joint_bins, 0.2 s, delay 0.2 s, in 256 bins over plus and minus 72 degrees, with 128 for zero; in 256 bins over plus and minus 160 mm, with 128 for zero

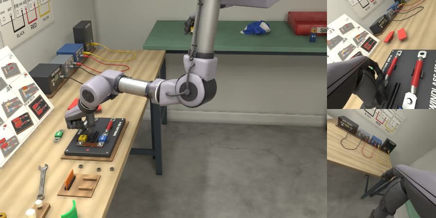R joints -26 60 114 35 -44 31, 407 -474 183, 0 0 -100, 100 0 0, 96, tips 15 -12 123, 26 105 124, 5 106 125, -16 106 122, -40 102 103. L joints -4 12 93 19 -53 -13, 451 323 33, -1 0 -100, -98 19 1, 2, tips 16 -33 108, 22 -56 108, 5 -44 70, -11 -41 62, -27 -38 56. Torso joints 638. Base. Camera -372 1160 704, 46 -76 -46, -86 -50 -3

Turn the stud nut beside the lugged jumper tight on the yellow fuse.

128 128 128 128 128 128 255 128 128 128 128 128 128 128 128 128 128 128 128 128 128 128 142 130 112 145 103 82 0 128 128 128 128 128 128 128 128 128 128 128 128 128 128 128 128 128 128 128
